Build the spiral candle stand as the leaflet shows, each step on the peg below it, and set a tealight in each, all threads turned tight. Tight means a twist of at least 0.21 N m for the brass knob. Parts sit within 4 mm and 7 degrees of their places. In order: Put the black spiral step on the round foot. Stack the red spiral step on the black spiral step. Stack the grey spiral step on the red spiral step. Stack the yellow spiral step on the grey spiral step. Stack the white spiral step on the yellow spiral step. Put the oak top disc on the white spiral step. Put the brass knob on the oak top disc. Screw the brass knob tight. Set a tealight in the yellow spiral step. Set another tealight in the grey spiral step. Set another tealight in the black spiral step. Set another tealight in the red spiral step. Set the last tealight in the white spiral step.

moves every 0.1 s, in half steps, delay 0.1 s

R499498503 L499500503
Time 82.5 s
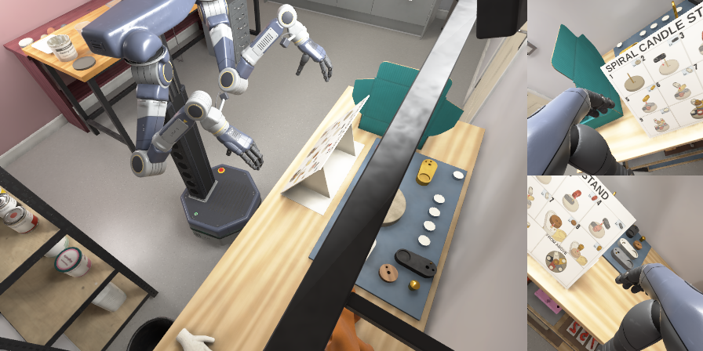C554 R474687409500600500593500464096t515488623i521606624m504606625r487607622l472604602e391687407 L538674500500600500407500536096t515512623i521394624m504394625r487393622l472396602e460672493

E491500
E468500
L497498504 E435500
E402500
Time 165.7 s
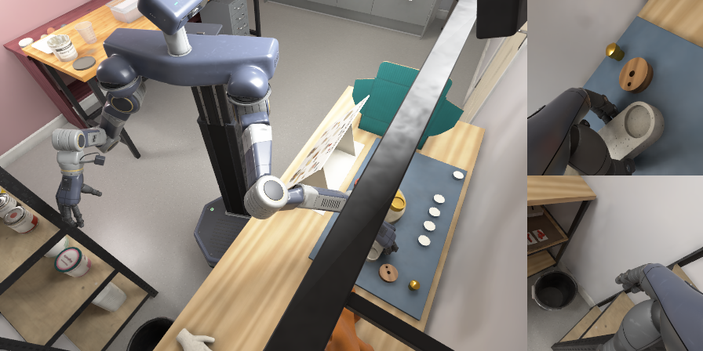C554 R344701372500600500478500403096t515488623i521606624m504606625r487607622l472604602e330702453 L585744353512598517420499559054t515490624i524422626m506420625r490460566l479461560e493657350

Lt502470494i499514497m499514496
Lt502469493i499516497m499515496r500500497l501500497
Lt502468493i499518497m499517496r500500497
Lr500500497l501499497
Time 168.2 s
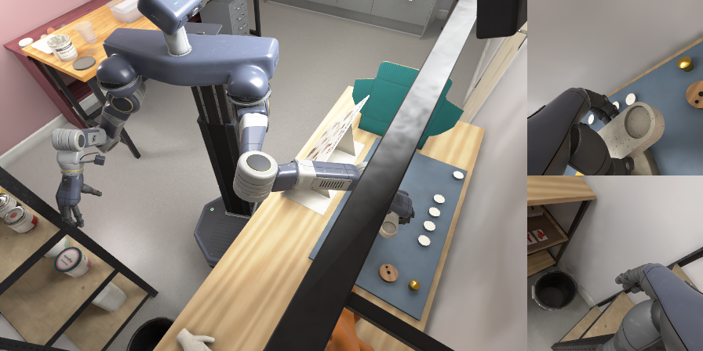C554 R344701372500600500478500403096t515488623i521606624m504606625r487607622l472604602e330702453 L588706361504598520402500521049t515487624i524424625m506423625r490458556l478458551e488634350

L520456544502436499500e523538499
L518466544500438500500
L519474546500438500500
L519486546500436500500
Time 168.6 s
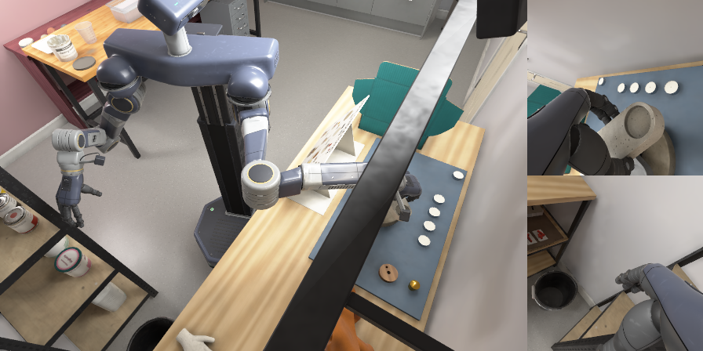C554 R344702372500600500477500403096t515488623i521606624m504606625r487607622l472604602e330702453 L592696371495598520404500473049t515487624i524424625m506423625r490458556l478458551e492642350

L519494546500436500500e564518514
L518496544500438500500e569510519
L518496544500438500500e571508525
L517496547500438500500e573504530
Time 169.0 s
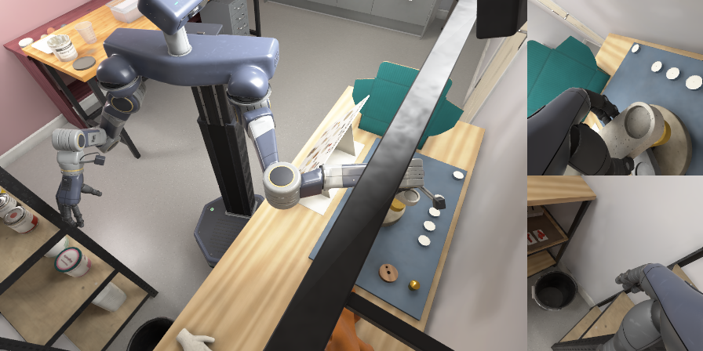C554 R344701372500600500478500403096t515488623i521606624m504606625r487607622l472604602e331702453 L596694379487598516423500436049t515487624i524424625m506423625r490458556l478458551e505647352

L517494547498438501500e579500539
L517490547498438501500e578496546
L517490547500440500500e578490552
L516494543499442498500e575488555
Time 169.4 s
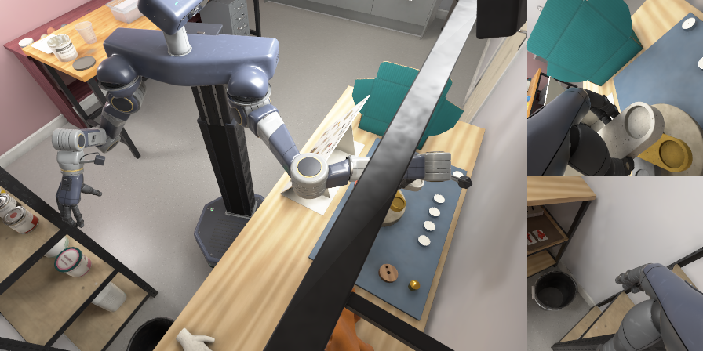C554 R344701372500600500478500403096t515488623i521606624m504606625r487607622l472604602e330702453 L600694388480598508461500408049t515487624i524424625m506423625r490458556l478458551e523647361

L514502538499448498500e564492556
L506512526498468501500
L501516513498486501500
L498510505500494500500
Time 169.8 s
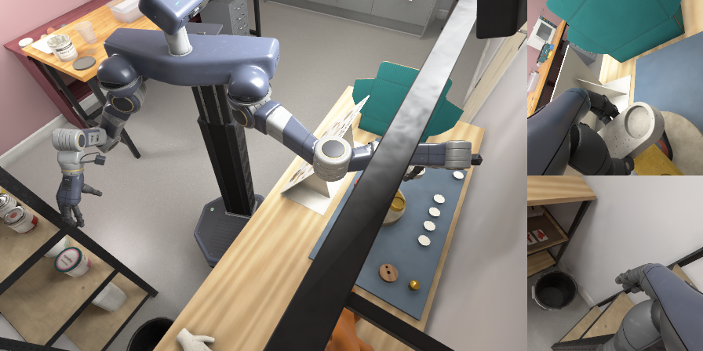C554 R345701372500600500478500403096t515488623i521606624m504606625r487607622l472604602e330702453 L604695397479598500503500400049t515487624i524424625m506423625r490458556l478458551e536646371

hold
hold
L499496503
hold
L497498503
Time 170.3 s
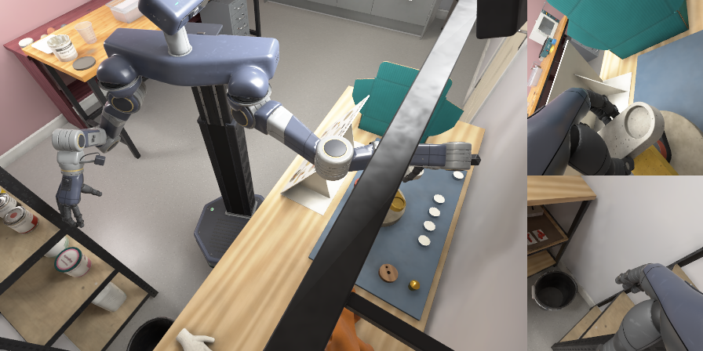C554 R344701372500600500478500403096t515488623i521606624m504606625r487607622l472604602e330702453 L604697397479598499505501400049t515487624i524424625m506423625r490458556l478458551e537647373

L497500503498500501500
L498502505
L496504506498500501500
L496506506
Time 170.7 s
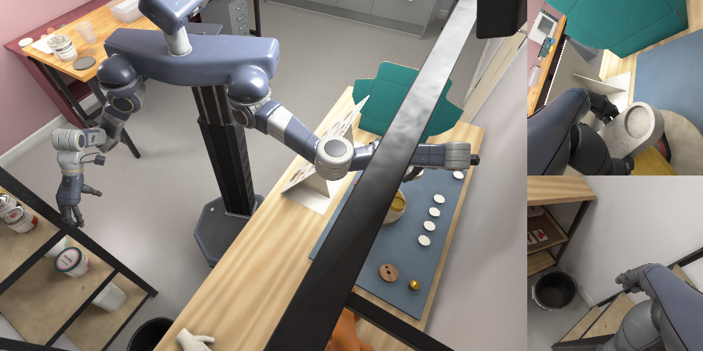C554 R344701372500600500478500403096t515488623i521606624m504606625r487607622l472604602e330702453 L604698397478598499506500400049t515487624i524424625m506423625r490458556l478458551e537647373

L497506503
L499506503
L498506501
L498506501
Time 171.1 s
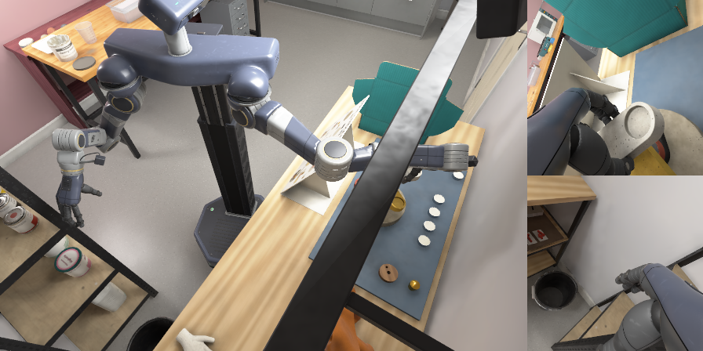C554 R344701372500600500478500403096t515488623i521606624m504606625r487607622l472604602e330702453 L603700398478598498505500400049t515487624i524424625m506423625r490458556l478458551e537648373

L497506503
L497506503
L499506503
L499504503
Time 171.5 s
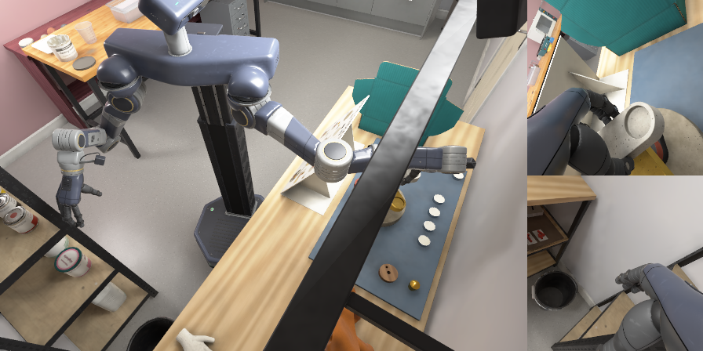C554 R344701372500600500478500403096t515488623i521606624m504606625r487607622l472604602e330702453 L603702397478598498506499400049t515487624i524424625m506423625r490458556l478458551e537649373

hold
L499498503
hold
hold
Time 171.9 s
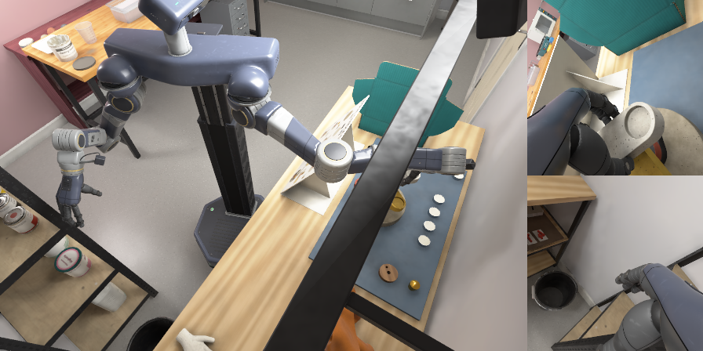C554 R344701372500600500478500403096t515488623i521606624m504606625r487607622l472604602e330702453 L603703397478598498505499400049t515487624i524424625m506423625r490458556l478458551e537650373

hold
L497510503
L497522503
L498530501
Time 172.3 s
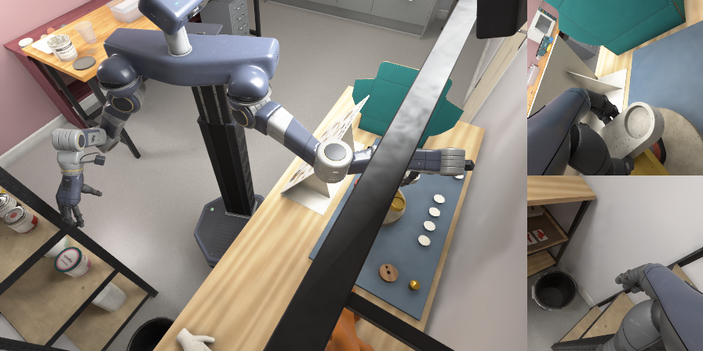C554 R344701372500600500478500403096t515488623i521606624m504606625r487607622l472604602e330702453 L603704397478598498505499400049t515487624i524424625m506423625r490458556l478458551e537651373

L498530501
L499522503e499504503
L499510503
L499500503497500499500
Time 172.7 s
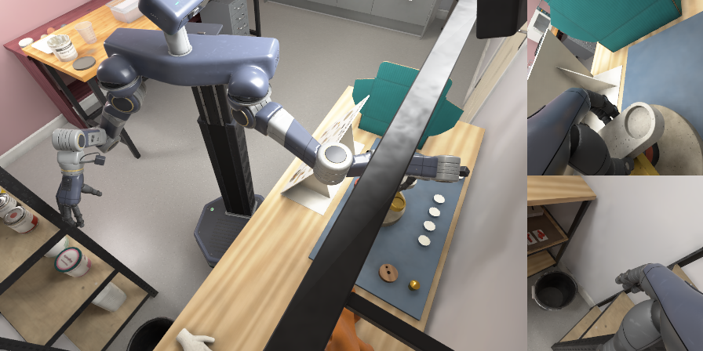C554 R344701372500600500478500403096t515488623i521606624m504606625r487607622l472604602e330702453 L603711397478598498505500400049t515487624i524424625m506423625r490458556l478458551e537654373

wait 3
L499498503t502475495i498512498m500512497
Lt500491499i499504499m500504499
Lt500501500i500499500m500499500
L497498503500500500500t500502500i501498500m500498500
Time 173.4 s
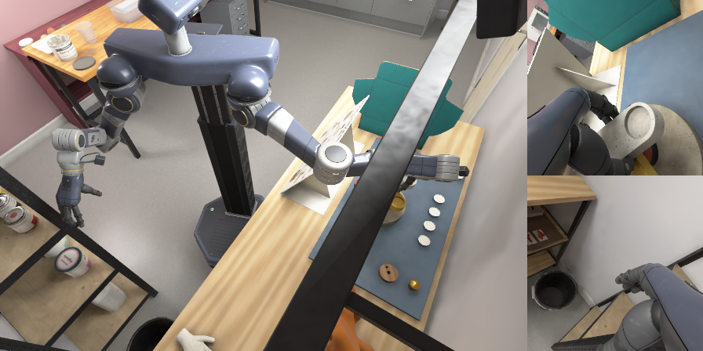C554 R344701372500600500478500403096t515488623i521606624m504606625r487607622l472604602e330702453 L603711397478598498505499400051t515488624i523423625m506422625r490458556l478458551e537653373

Lt500503500i501497500m500497500
Lt500503500i500496500m500496500
Lt500503500i500494500m500495500r500500503l500502504
Lt500501500r500501503l500501503
L499496503t500502500i500496500m500496500r500502507l501502506
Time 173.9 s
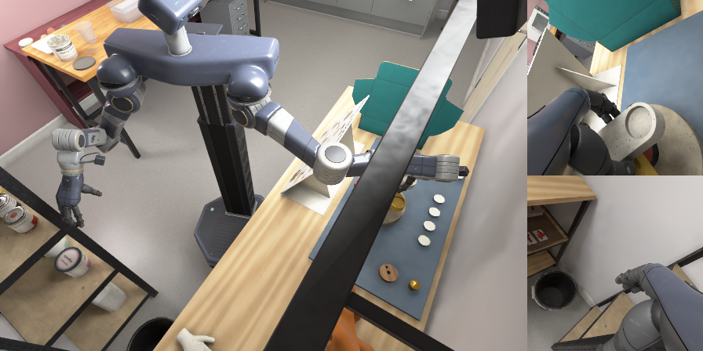C554 R344701372500600500478500403096t515488623i521606624m504606625r487607622l472604602e330702453 L603711397478598498505499400061t515492624i524417625m506416625r490458558l478459553e537653373

L499484503500502500500t500501500r500501504l501500503
L498468501500506500500t500503500i500496500m500496500l500500503
L497454497499522498500r500500502l500500502
L496448495500540496500
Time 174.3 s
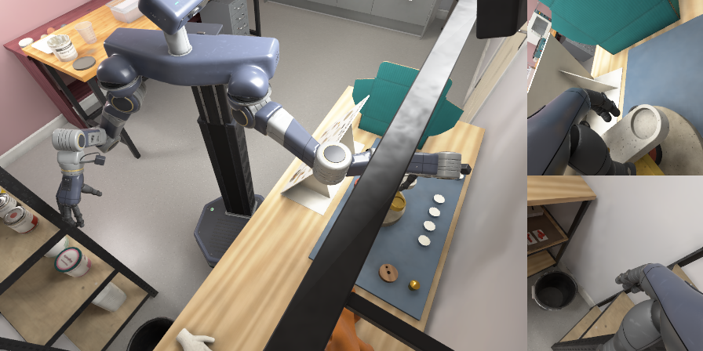C554 R344701372500600500478500403096t515488623i521606624m504606625r487607622l472604602e330702453 L603707397478598498501499400067t515494624i524412626m506412625r490459562l478460557e537652372

L494456492500552494500r500500502e438488446
L494470490500558494500r500500502l501500501e433488448
L495478483500562496500e433488454
L496480476500562496500
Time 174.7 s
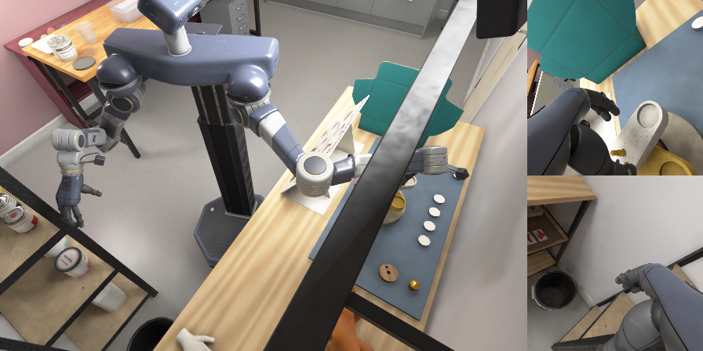C554 R344702372500600500478500403096t515488623i521606624m504606625r487607622l472604602e331701453 L603699395483598506461499408069t515496624i524411625m506411625r490459565l479460559e524649362

L497482467498562494500l500501501
L498484458496562495500
L496488450496562495500e448472478
L497490445496562495500e449466482
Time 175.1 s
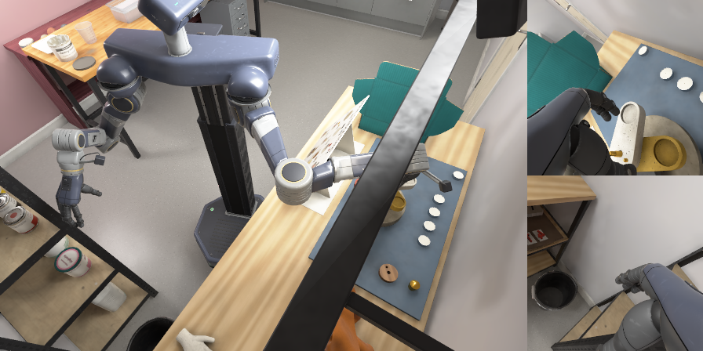C554 R344701372500600500478500403096t515488623i521606624m504606625r487607622l472604602e330702453 L603695386491599510423499436069t515496624i524411625m506411625r490459566l479461560e511646354

L496494439497560497500e460468488
L496498434497560497500e469462493
L494506429495562498500e475458497
L491514426495562498500e478458500
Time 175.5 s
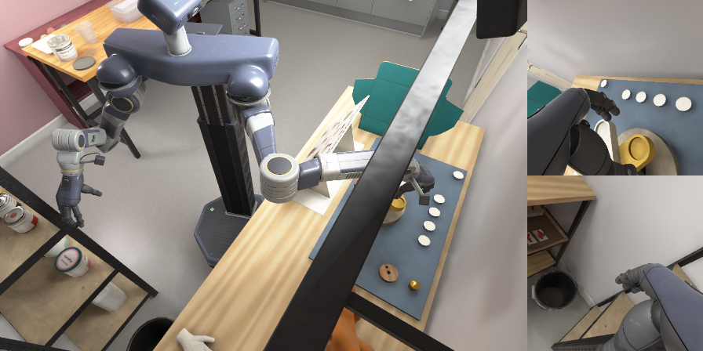C554 R344701372500600500478500403096t515488623i521606624m504606625r487607622l472604602e331702453 L602694372498600510402500478069t515496624i524411625m506411625r490459566l479461560e502638352

L488528425496562500500e491464504
L486540424496562500500e503466507
L484554426494562500500e516480508
L481566428494562500500e525492509
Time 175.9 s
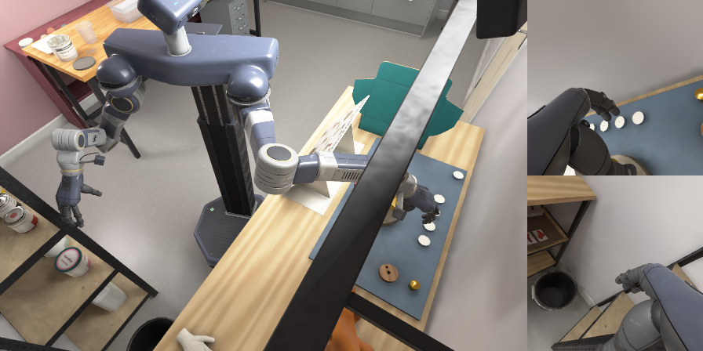C554 R344701372500600500478500403096t515488623i521606624m504606625r487607622l472604602e330702453 L599702354502600506403500525069t515496624i524411625m506411625r490459566l479461560e500630353

L477574429494562502500e534510508
L474580433494562502500e537528506
L471586436494562502500e539546505
L471584441495560504500e542554508
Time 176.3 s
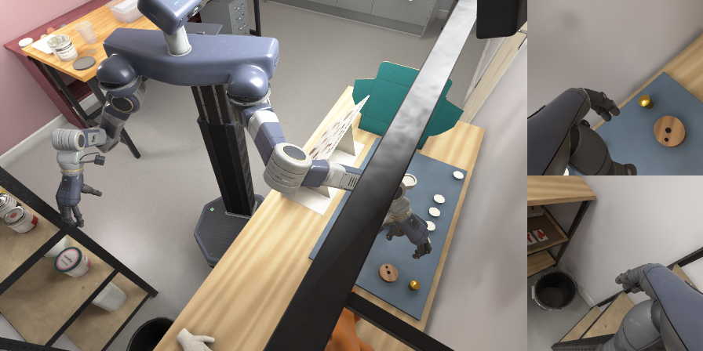C554 R344701372500600500478500403096t515488623i521606624m504606625r487607622l472604602e331702453 L594719338502600502425500566069t515496624i524411625m506411625r490459566l479461560e506632354

L476570452497550503500e534546510
L482550466496536502500
L489526485498520501500
hold
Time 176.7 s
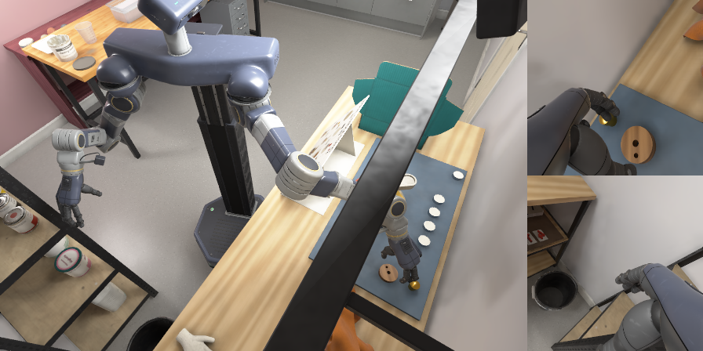C554 R344701372500600500478500403096t515488623i521606624m504606625r487607622l472604602e331702453 L590732329501600500449500586069t515496624i524411625m506411625r490459566l479461560e514641356

L497498503
hold
L499500503
L499508503
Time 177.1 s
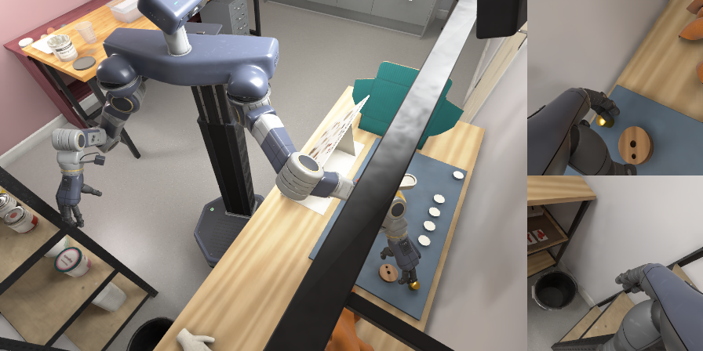C554 R344701372500600500478500403096t515488623i521606624m504606625r487607622l472604602e331702453 L589733328501600500451500587069t515496624i524411625m506411625r490459566l479461560e514642356

L500518504
L500528504
L500534504
L499534503e503540501
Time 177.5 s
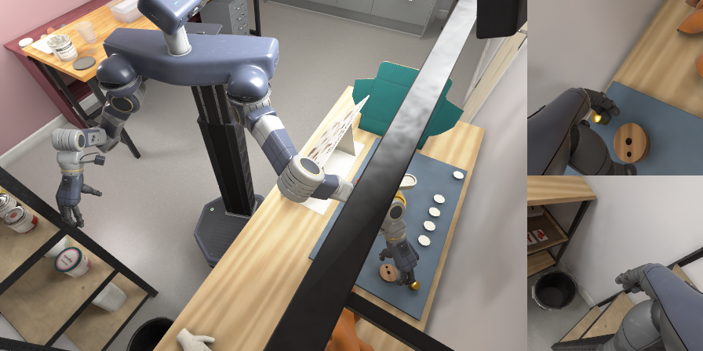C554 R344701372500600500478500403096t515488623i521606624m504606625r487607622l472604602e331702453 L589738329500600500451500587069t515496624i524411625m506411625r490459566l479461560e515645356

L498530501498500501500e498540501
L498522501e503524503
L499512503500500500500e501510502
L499504503
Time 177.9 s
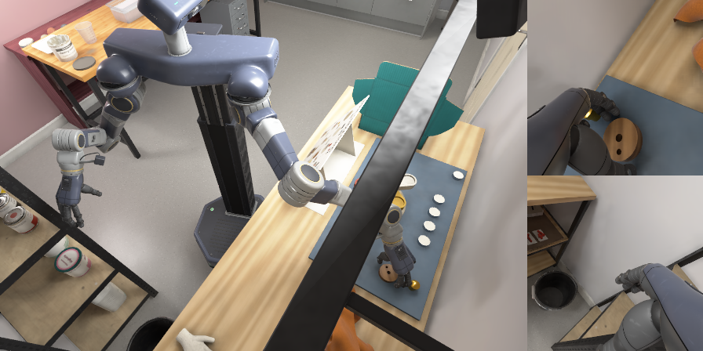C554 R344701372500600500478500403096t515488623i521606624m504606625r487607622l472604602e331702453 L589744329500600499452501587069t515496624i524411625m506411625r490459566l479461560e515652357

hold
Lt500496500i500504500m500504500
Lt500495500i500505500m500505500
Lt500495500m500505500
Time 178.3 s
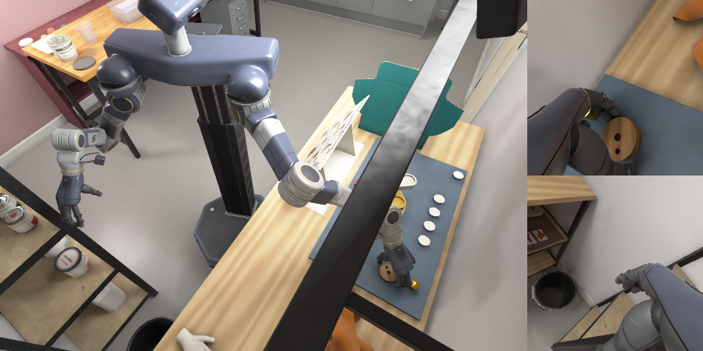C554 R344701372500600500478500403096t515488623i521606624m504606625r487607622l472604602e330702453 L589745329500600500452500587065t515494624i524413625m506413625r490459566l479461560e515653357

Lt500496500i500505500m500505500
Lt500496500i500505500m500505500
Lt500496500i500505500m500505500
Lt500496500i500505500m500505500
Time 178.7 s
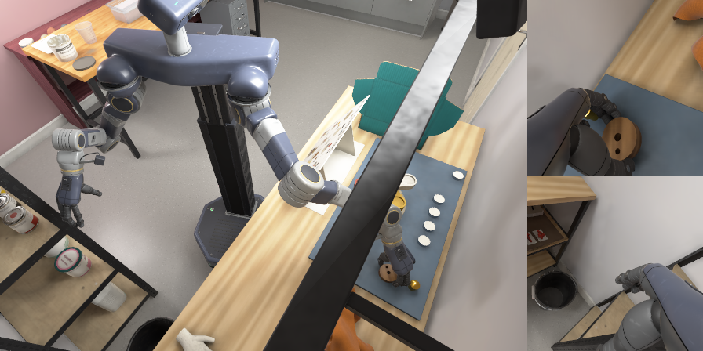C554 R344701372500600500478500403096t515488623i521606624m504606625r487607622l472604602e330702453 L589744329500600500452500587054t515489624i524419626m506419625r490459566l479461560e515653357

Lt500501500i499501500m500501500
Lt501492499i499503499m500503499l500499499
Lt501484498i499506499m500506498r500500497l501500497
Lt501478497i499509499m500509498l501500497
Lt501480497i499510499r500500497l501500497
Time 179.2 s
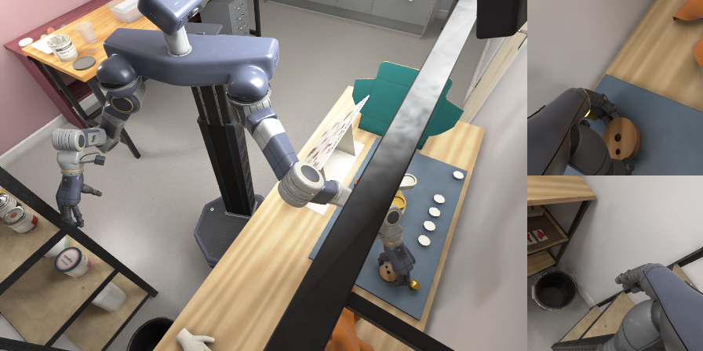C554 R344701372500600500478500403096t515488623i521606624m504606625r487607622l472604602e330702453 L589744329500600500452500587051t515487624i524421625m506421625r490459565l479461559e515653357

Lt501479497i499512499m500511498r500500497l501500497
hold
Lr500500497l500500498
L499496503
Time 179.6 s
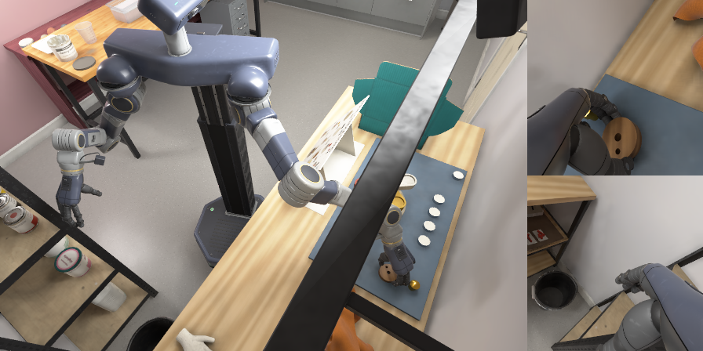C554 R344701372500600500478500403096t515488623i521606624m504606625r487607622l472604602e330702453 L589745329500600500452500587050t515487624i524421625m506422625r490460561l479461555e515653357

L499484503r500499497l500499498
L500464504500496500500
L499438513500486500500
L500416526500472500500r499499498l500499499e465440484
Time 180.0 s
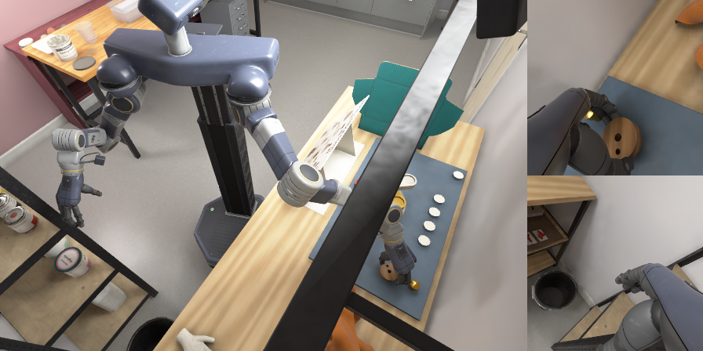C554 R344701372500600500478500403096t515488623i521606624m504606625r487607622l472604602e330702453 L590741329500600500450500587050t515487624i524422626m506422625r490459558l479460553e514651356

L501404539500456500500e459428485
L501402549500444500500e447426487
L502406556501438502500r500498499l500499499e447436492
L501412560501438502500e448446496
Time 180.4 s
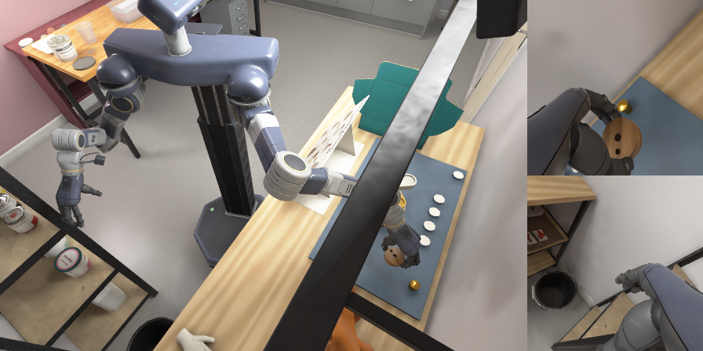C554 R344701372500600500478500403096t515488623i521606624m504606625r487607622l472604602e331702453 L590721336500600499426501567050t515487624i524422626m506422625r490458556l478459552e505636353

L502420562500438500500e451460497
L502428562502436499500e450480495
L502438562503436501500
L503448564501438502500
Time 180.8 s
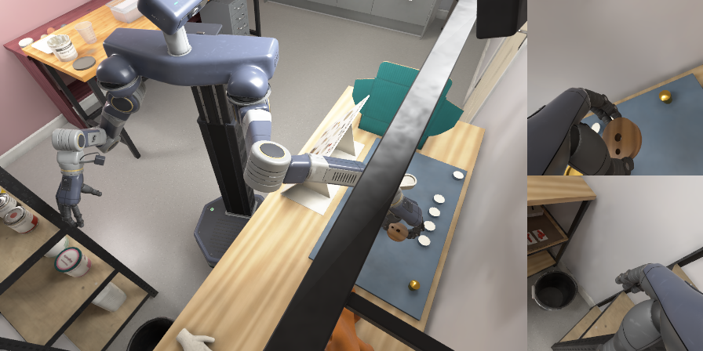C554 R344701372500600500478500403096t515488623i521606624m504606625r487607622l472604602e331702453 L590704349500600499403500526050t515487624i524422626m506422625r490457556l478458551e494627352

L504462566501438502500
L503474564503436501500e492546490
L505486563502436499500e501544493
L505496563502438499500
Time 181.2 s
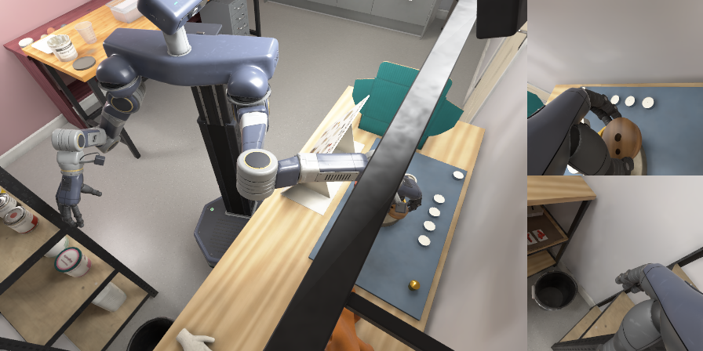C554 R344702372500600500478500403096t515488623i521606624m504606625r487607622l472604602e331702453 L591695363500600499402499478050t515487624i524422626m506422625r490457556l478458551e489633350

L504500561501438502500
L503500559501436502500e529538501
L505500559501436502500e539530505
L506498556500438500500e545524509
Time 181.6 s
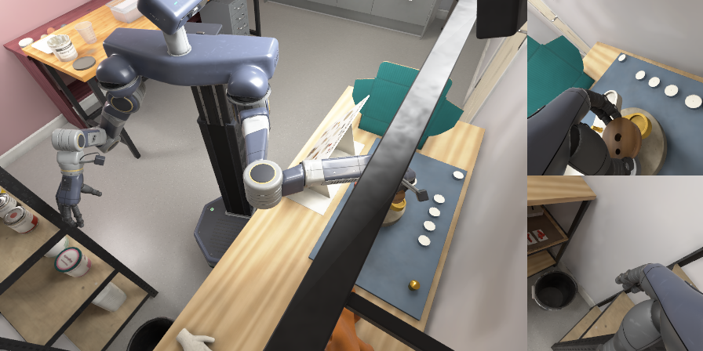C554 R344701372500600500478500403096t515488623i521606624m504606625r487607622l472604602e331702453 L592694376500600499424499435050t515487624i524422626m506422625r490457556l478458551e493642350

L505498554500438500500e550518512
L506496550500438500500e556514516
L507494547500438500500e562506520
L505496543501438502500e562504524
